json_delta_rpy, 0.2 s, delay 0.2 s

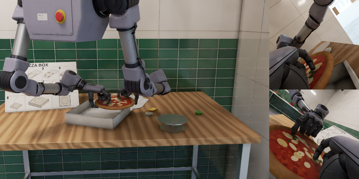R 385 -30 95, -16 38 -91, -35 84 41, 34, tips 16 13 110, 24 80 113, 5 44 74, -11 40 66, -27 38 59. L 268 32 95, 16 -37 -91, -35 84 -41, 33, tips 16 -13 111, 24 -80 112, 5 -43 74, -11 -40 66, -27 -38 59. Base. Camera -795 -731 506, 85 46 -24, 48 -88 0

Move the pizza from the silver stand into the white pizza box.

{"left": {"thumb": {"thumb_x": -1.1, "thumb_y": 0.4, "thumb_z": -0.8}}, "base": {"forward": 0.8, "left": 2.2, "turn_left": 0.3}}
